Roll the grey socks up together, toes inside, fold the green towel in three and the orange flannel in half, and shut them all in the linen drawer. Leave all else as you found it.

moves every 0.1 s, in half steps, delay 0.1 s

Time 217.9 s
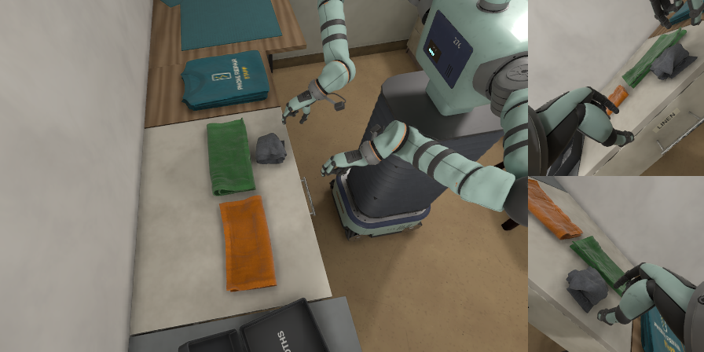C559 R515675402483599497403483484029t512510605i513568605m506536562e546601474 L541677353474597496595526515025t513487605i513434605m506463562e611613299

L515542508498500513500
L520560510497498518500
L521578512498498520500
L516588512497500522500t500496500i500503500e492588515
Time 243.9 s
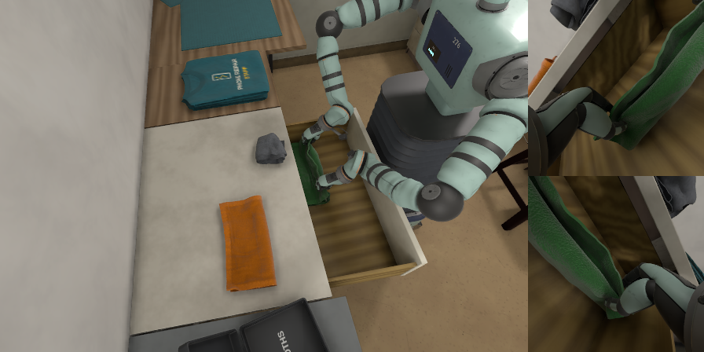C559 R535736426496598517402500478000t514531604i513548604m506538553e548640476 L545735371500600500599500512000t514468603i514452604m506463553e593649317

R542530508503500484500 L542530506501500483500
R536528507502500487500e506518494 L538528507502500487500
R532526507501500489500e506516492 L532524507501500489500
R523518505502500493500 L523518505500500494500
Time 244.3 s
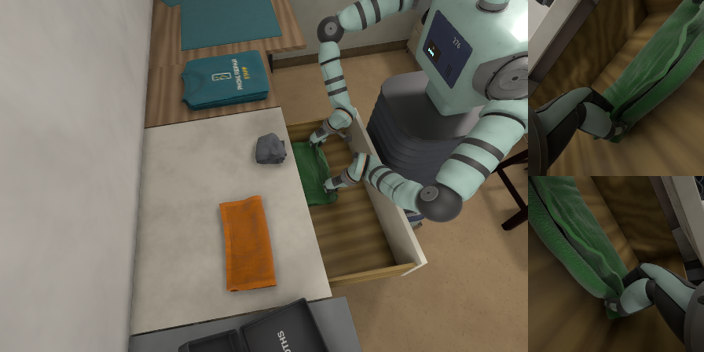C559 R544743427507598519403511478000t514531604i514548604m506538553e550645476 L553743372511599501599489512000t514468603i514452604m506463553e595652318

R514510504 L514510504501500496500e495502506
L507502502
R503498501
hold
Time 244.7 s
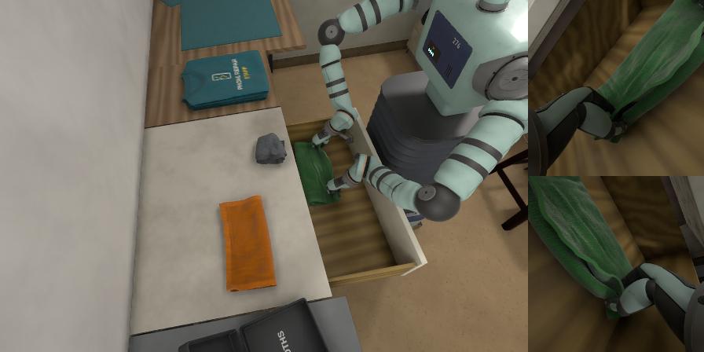C559 R546745427509598520403514478000t514531604i514548604m506538553e550647475 L556745372514599502598486512000t514469604i514452604m506463553e594653319

hold
hold
L500498500
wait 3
Rt500509497i501491498 Lt500491497i501508498
Rt499499499i500501500m500500502 Lt500502499i500498500m500500502
R503498501t499485501i499515501m500500504 Lt499515501i499485501m500501506
Rt499479501i499521501m500499505 Lt499522501i499479501m500501508
Rt500479500i500521500 Lt499521501i499480501
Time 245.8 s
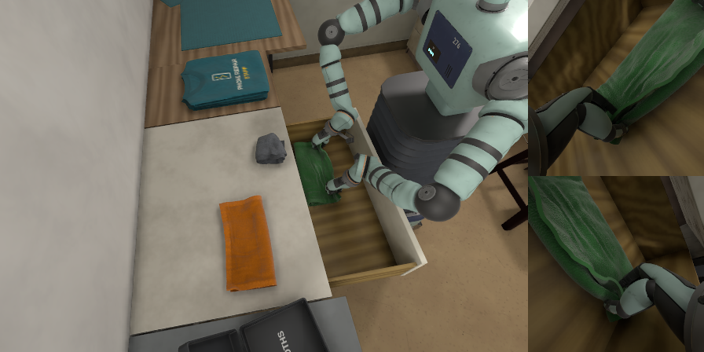C559 R546745427509598520403514479010t513524604i513555605m506538555e550647475 L556745372514599502598486512009t513475604i513445605m506463557e594653319

Rt500488500i500516500m499500505 Lt500512500i500489500m500500504
Rt500496500i500511499m499500505 Li500494500
hold
hold
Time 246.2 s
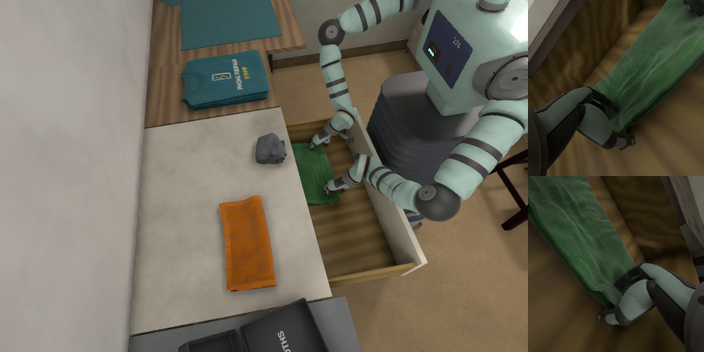C559 R546745427509598520403514478034t513509605i513574605m505537561e550647475 L556745372514599502598486512032t513491604i513430605m506464562e594653319

hold
Ri500500501
Ri500498501 L503498501
R503498501i500497501
R505498503i500497500 L504498501
Ri500496500 L505498503i499500500
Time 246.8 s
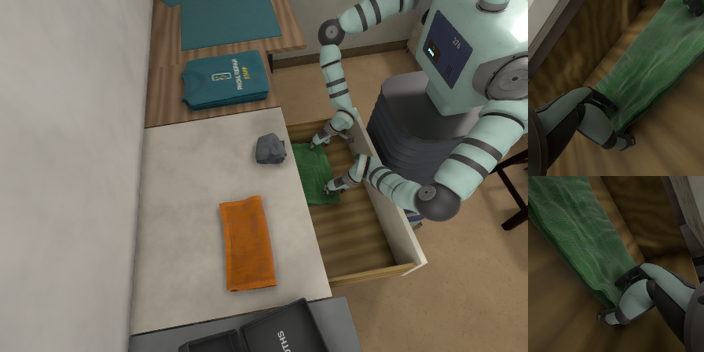C559 R546745427509598520403514478034t512509605i513574605m505537562e550647475 L556745372514599502598486512033t513491604i513429605m506464562e594653319

R505498503 Li500501500
Ri500497500 L505496503
R504498501i501497500 Li500502500
R504498501 L504498501
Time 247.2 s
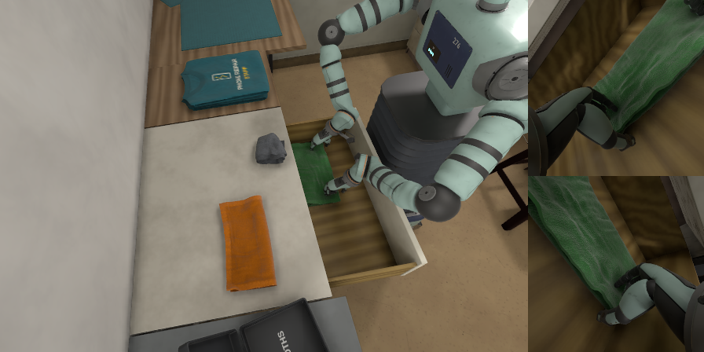C559 R547745428509598520403514478033t512509605i512571605m505537562e551647475 L556745372514599502598486512033t513492604i512429605m506464562e595654318

R505496503 L504498501i500502500
R505496503i500498500 L505498503
R504498501 L505498503
R504498501
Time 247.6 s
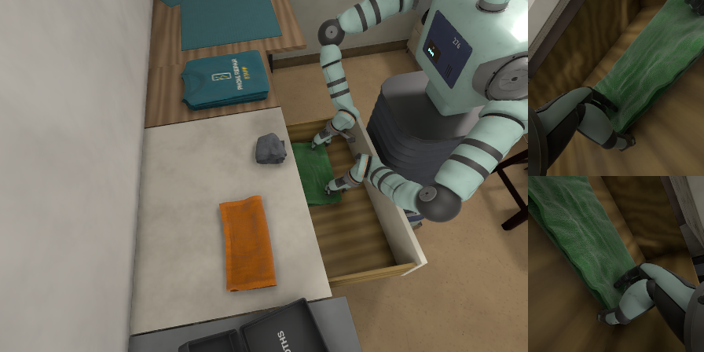C559 R548745428509598520403514478032t512509605i513569605m505537562e551647475 L557745372514599502598486512032t513492604i512430605m506464562e595654318

L504496501
R503498503
R505498503 L504498501
hold
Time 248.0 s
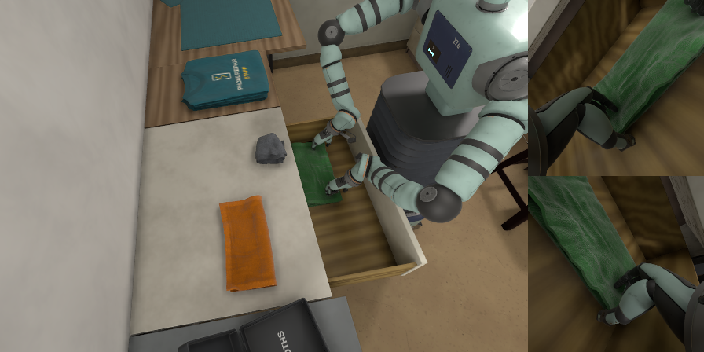C559 R548745428509598520403514478031t513509605i513569605m505537562e551647475 L558745372514599502598486512032t513492604i512430605m506464562e595654318

Ri500500501
R503494501 L503494501i501501500
R503488501 L503486503
R503478501 L501476502
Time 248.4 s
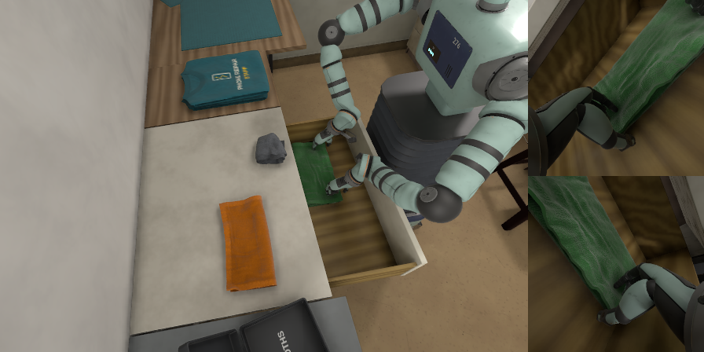C559 R549745428509598520403514478031t513509605i513569606m505537562e551647475 L558745372514599502598486512032t513492604i513430605m506464562e595654318

R501462502i500500499 L501462502
R498446501498500501500 L501448502499500503500i499500500
R498432501495502504500e484452509 L498432501500500506500e495462483
R494420502492502509500t500503500i500496500e483444512 L494420500499498511500t500495500i500504500e496456480
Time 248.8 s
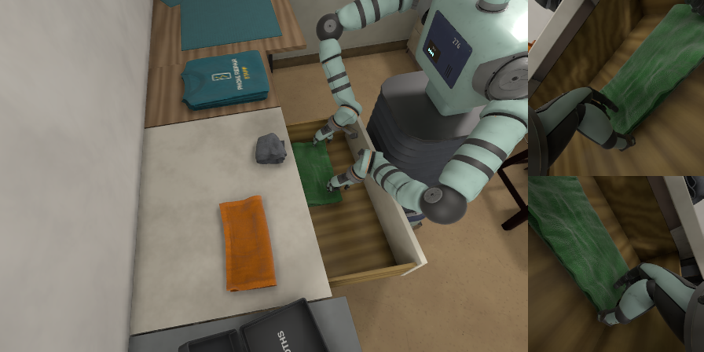C559 R549738428509598519403513478031t513509605i513569605m505537562e548642477 L558737373513599501598487512032t513492604i513431605m506464562e595650315

R490412501490504514500t500504500i500495500e485442519 L489410499499498515500i500505500e500458481
R487406500486504517500i500495500e488442523 L487406500497498518500t500495500i500505500e505460482
R485402500485504519500t500504500i500496500e491442526 L485402499496496520500t500496500i500505500e505462484
R482402502485504519500t500504500i500497500e494444527 L483402499497496522500t500496500e500462487
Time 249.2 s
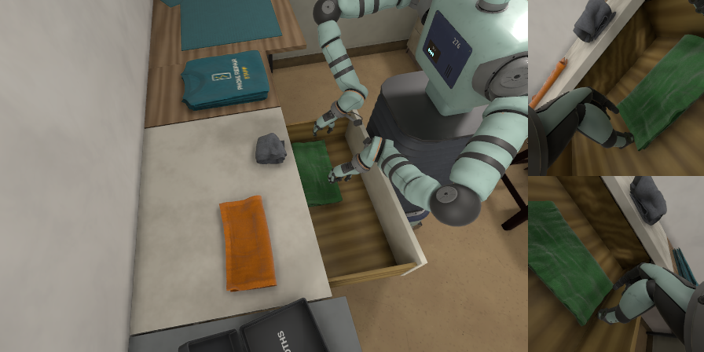C559 R546719427500599511402502480026t513512605i513565605m505537562e545629481 L555719372503600501599497513026t513487604i513435605m506464562e596640311

R478406503485502517500t500502500e495442531 L478406503497496522500t500498500
R470412505486502515500t500507499i500493499m500500499e498442534 L469412508497496518500t499500500
R457420510491502511500t500501500i500499500m500499500 L457420518497498511500t500499500i500502500
R444432516496502508500t500501500 L443430526498498507500t500493499i500507499m500500499
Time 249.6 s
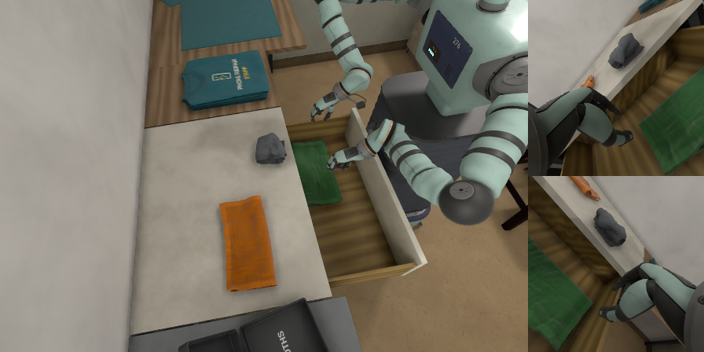C559 R540698427487599499402487483021t513516605i513561605m505537562e544616488 L549698372487599498598513516021t513485604i513439605m506464562e595632309

R435440521t500499500m500500501 L433440534t500498500i500499500m500500501
R428446525498500501500 L426446538i500498500
R424450526499500498500e516458545 L422448539e453468542
R428452525e515460535 L426452538499500498500e457470543
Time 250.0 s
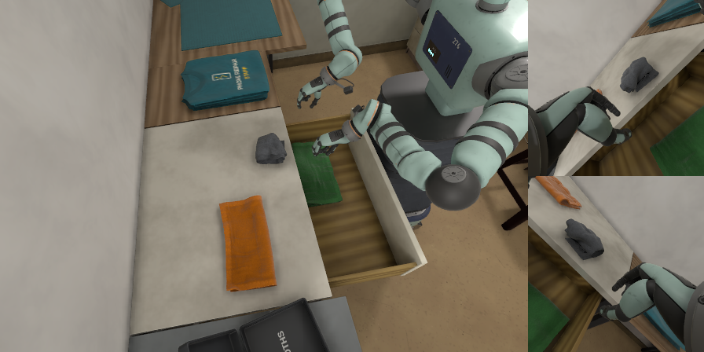C559 R526685431484599497403484484019t513517605i513561605m505536563e546606499 L535685379485599497597515517017t513482604i513440605m506464562e586626315

R438456522499500498500e513470527 L438456535e465480541
R451464518 L450464526e472486532
R466474513 L466474517502500499500
R481484506 L480484510
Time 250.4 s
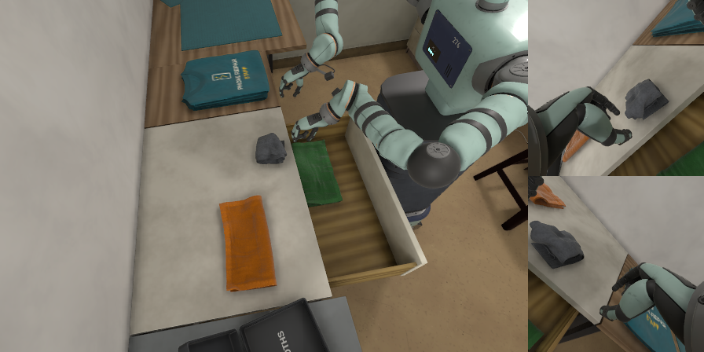C559 R512676436486599497402486484020t513517604i513561605m505537563e549598505 L520676386486599497598514517019t513482604i513439605m506464563e578620324

R492490502 L493490504
hold
hold
hold
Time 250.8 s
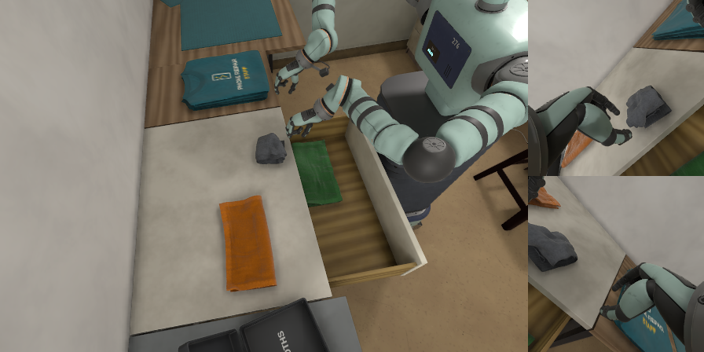C559 R509675437486599497402486484020t513517604i513561605m505537563e550598506 L517674388487599498598513517019t513482604i513439605m506464563e577620326

hold
hold
R504498499
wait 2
R502498499
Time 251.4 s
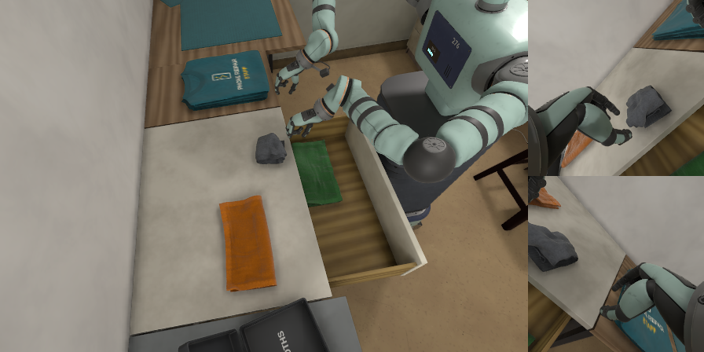C559 R509675437486599497402486484020t513517604i513561605m505537563e550598506 L517674388487599498598514517019t513482604i513439605m506464563e577620326

B500504500
B500512500
B500523500
B500533500
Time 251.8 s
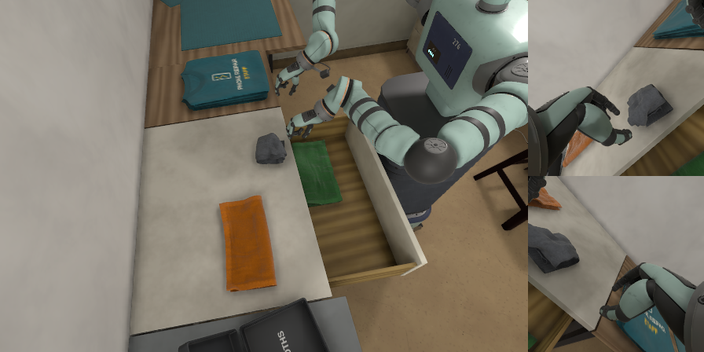C559 R509675434486599497402486484020t513517604i513561605m505537563e550598504 L517674386487599497598514517019t513482604i513439605m506464563e577620323

B500541500
B500549500
B500556500
B500561500
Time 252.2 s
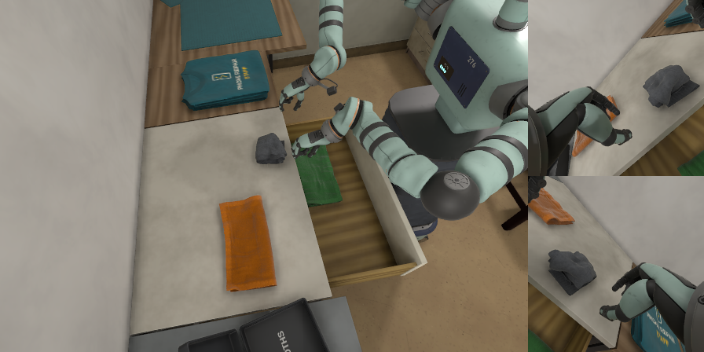C559 R513675414486599497402486484020t513517604i513561605m505537563e553598486 L521674365487599498598514517019t513482604i513439605m506464563e580620306

B500564500
B500566500
B500566500
B500565500
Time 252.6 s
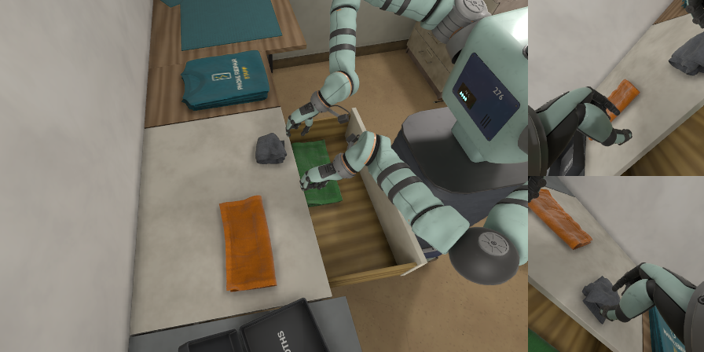C559 R517675386486599497402486484020t513517604i513561605m505537563e557598459 L525674337487599498598514517019t513482604i513439605m506464563e585620278

B500562500
B500557500
B500550500
R502498506500500500500 B500543500
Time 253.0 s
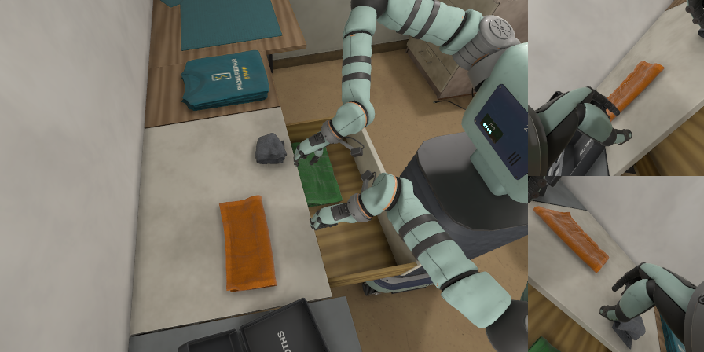C559 R522675359486599498402486484020t513517604i513561605m505537563e562598432 L530675310487599498598514517019t513482604i513439605m506464563e589620251

B500535500
B500525500
B500515500
hold
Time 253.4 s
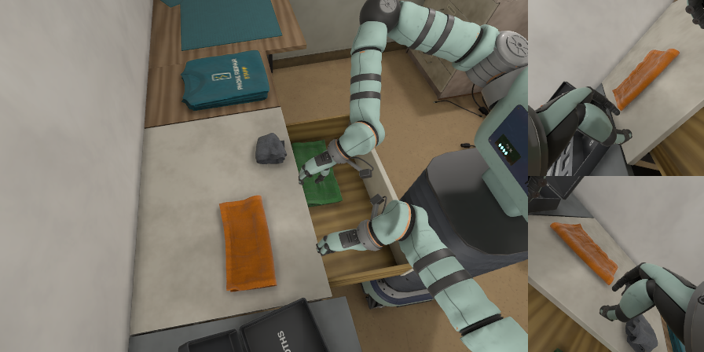C559 R524675345486599498402486484020t513517604i513561605m505537563e564598416 L532675296487599498598514517019t513482604i513439605m506464563e592620236

hold
hold
hold
hold
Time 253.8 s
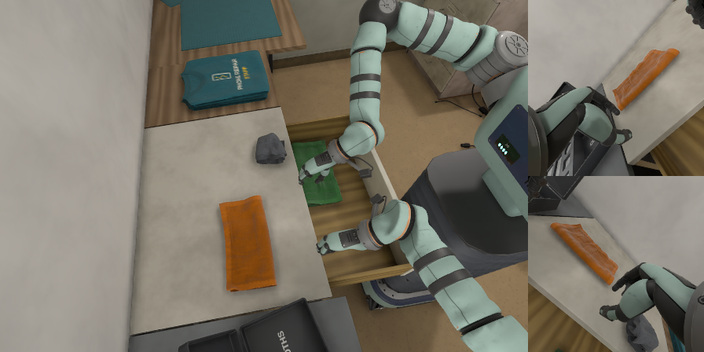C559 R524675346486599497402486484020t513517604i513561605m505537563e565598415 L532674297487599498598514517019t513482604i513439605m506464563e592620234

R501496496i500501500 L501498496t500501500i500499500
R491500497t500498500i500502500 L492500496t500503500i500498500
R478506497500498500500 L478504497501502502500
R456512495501496502500 L457512491499504503500t500502500
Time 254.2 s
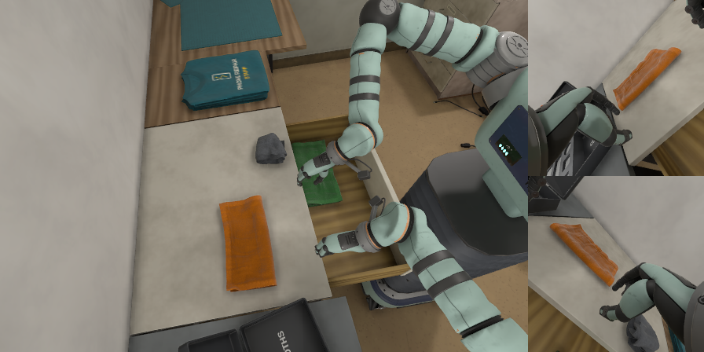C559 R522676345486599498402486484021t513516604i513563605m505537563e564598414 L530675296486599498598514517021t513484604i513437605m506464563e592620234

R438516490499494503500 L439520486499506503500
R422522485499492503500 L422524481501506502500
R411524484499492504500e485534461 L413526477501506504500
R416522487499494504500 L419524477499506504500
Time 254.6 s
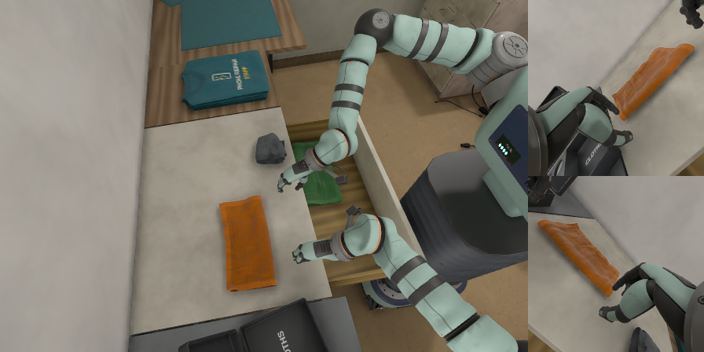C559 R507680342485599497403485479022t513515604i513563605m505537563e562604410 L515680292486599498598514513022t512485604i513437605m506464563e590624237

R431518488499494504500 L431520482499506504500
R451512490499494504500 L452514488
R469506495 L470506493501504504500
R487500498 L487500498
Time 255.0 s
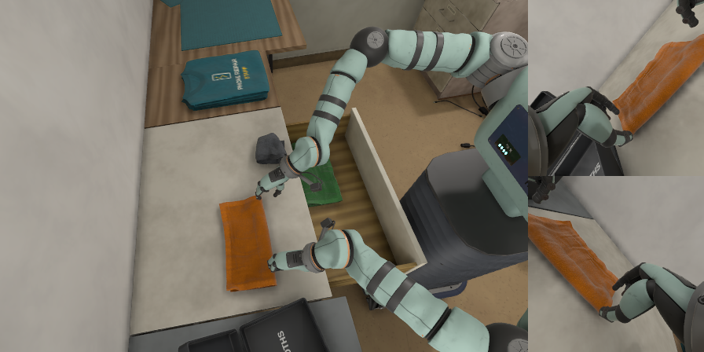C559 R493685340484599496405483475022t513515604i513563605m505537563e560610403 L501685289484599499598516509022t512485604i513437605m506464563e587628243

hold
hold
hold
R498504501 L498504501
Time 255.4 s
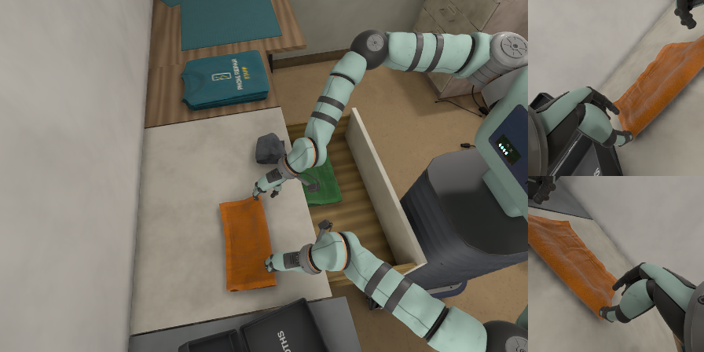C559 R492685339483598496405483475022t513515604i513563605m505537563e560611402 L500685289483599499598517508022t512485604i513437605m506464563e587629244

R494514502 L494512500
R492524501 L490524501e492512519
R489532497500502500500 L486534502
R487540500 L485540500498502501500
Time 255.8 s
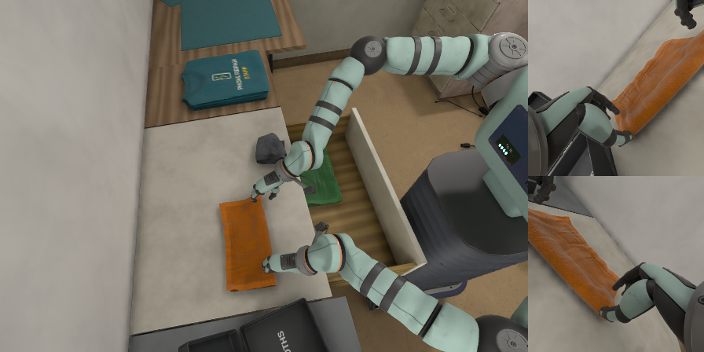C559 R490689339483599496405483475022t513515604i513563605m505537563e559614400 L498690289483599499598517508022t512485604i513437605m506464563e586630246

R489544499 L488542502
R496538499e501532477 L492536502
R500528500 L498528501
R503518501 L502518499
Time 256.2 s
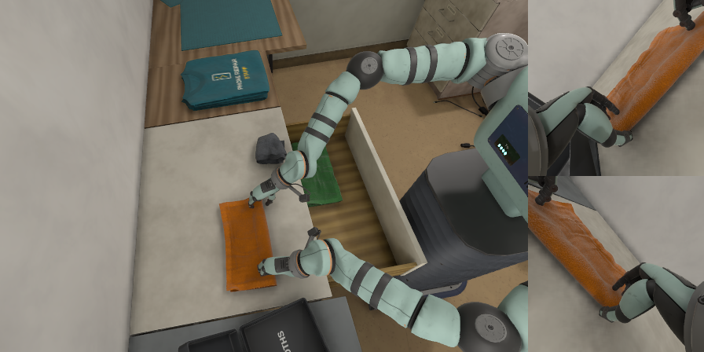C559 R487699339483599496405483476022t513515604i513563605m505537563e559622396 L495699289483599499598517507022t512485604i513437605m506464563e585636251

R504510501 L503510501
R503502501 L503502501
hold
hold
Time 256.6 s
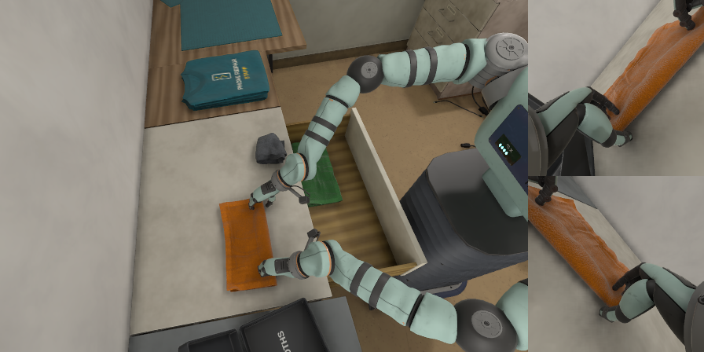C559 R487701339483598496405483476022t513515604i513563605m505537563e559624395 L495701289483598499598517507022t512485604i513437605m506464563e585638253

Ri500499500 L502500499t501499500
Lt501500500
Rt500502500i500498500 Lt501498500i500502500
R500500500t500504500i500497500m500500499 Lt501497500i500503500m500500499
Rt500509499i500492499m500500497 L500500500t501492499i501508499m500500498
Rt501514497i501487497 Lt501487498i501512498m500500497
Rt501510498i501490498m500500497 Lt501490498i501509498m500500497
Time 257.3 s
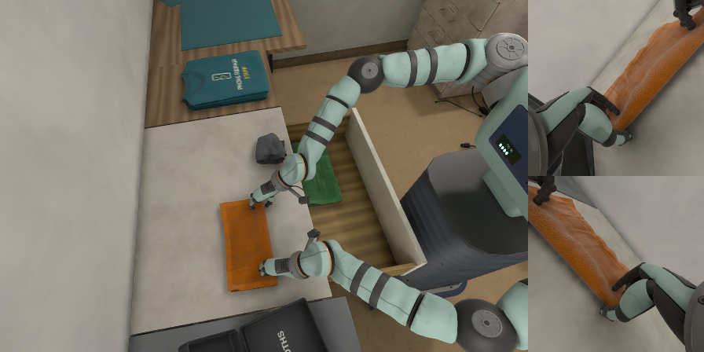C559 R487701339483599496405483476018t513518604i513560605m505537562e559624395 L495701289483599499598517507018t512482604i513440605m506464562e585638253

R502498499t501511497i501490497m500500497 L502498499t501489498i501510498m500500497
R502496499 L502496499t501492498i501508498m500500497
Rt500506499i500493499m500500497 L502496499t500493499
R500498500t500504499 L500498500t500494499i500506499m500500497
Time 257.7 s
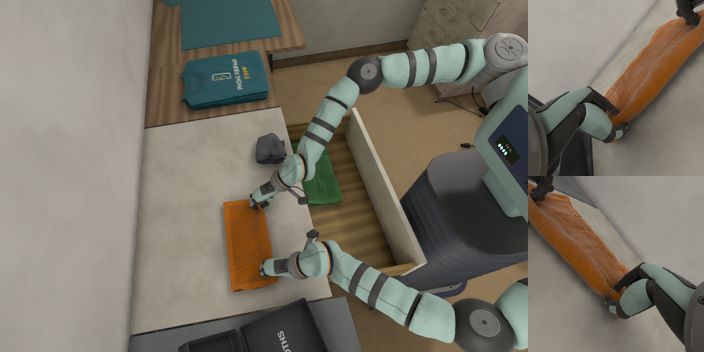C559 R486702339483599496405483476000t514531602i514549603m505537558e559624394 L494702289483598499598517507001t514470602i514450603m506464558e585638253

Rt500504499i501495499m501500497
Rt500506499i501494498 L500498500t501494499i501506499m500500497
R500498500t500507499i501494498m500500498 L500498500t501493498i501507498
Ri501493498m500501498 L500498500i501507498m500499498
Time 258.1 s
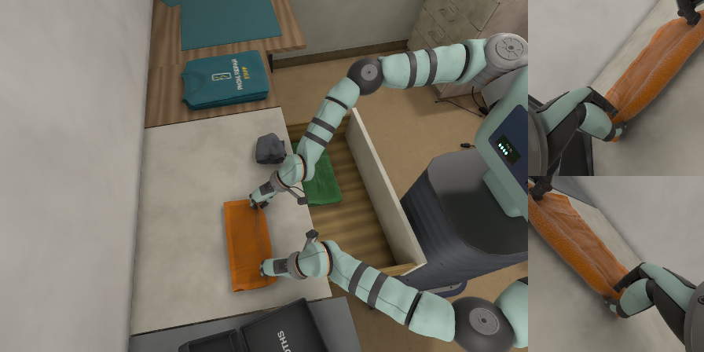C559 R486702339483598496405483476000t514531602i514548603m506537555e559625394 L494702289483598499598517507000t513469602i514452603m506464555e585638254

R500498500t500507498 L500500500t501492498i501508498
Rt500507498i501492498 L500500500
R501500502i501491497 Li501508497m500499499
Rt500508497 Lt501490497i501509497
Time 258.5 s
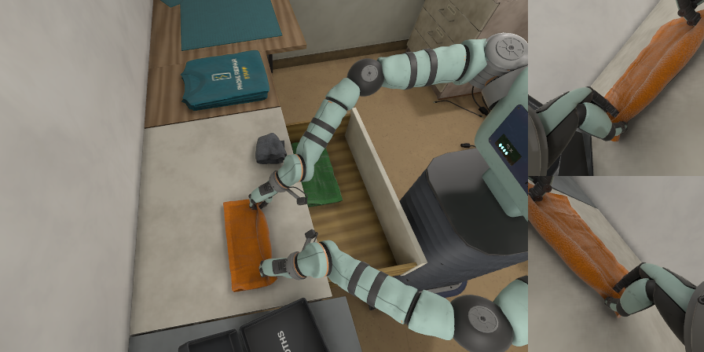C559 R485702339483598496405483476000t514532603i514548604m506538553e559625393 L493701289483598499598517507000t513469603i514453604m506463553e585638254

hold
hold
L500500500
R500500500
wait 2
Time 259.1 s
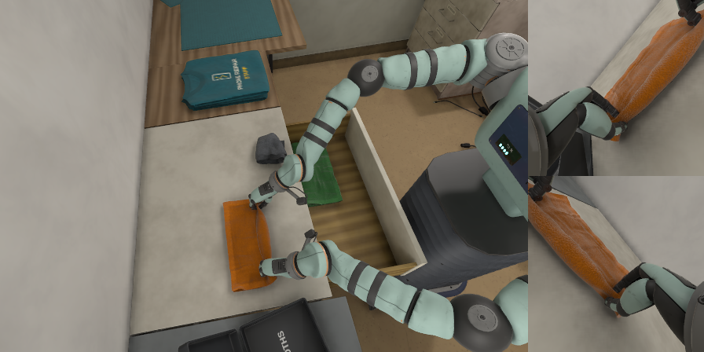C559 R485702339483598496405483476000t513532603i514548604m506538553e559625393 L493701289483598499598517507000t513468603i514453604m506462552e585638255

hold
Li502510496
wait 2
R503490501 L502490499
R503476501 L502478499
R503458501 L502460499
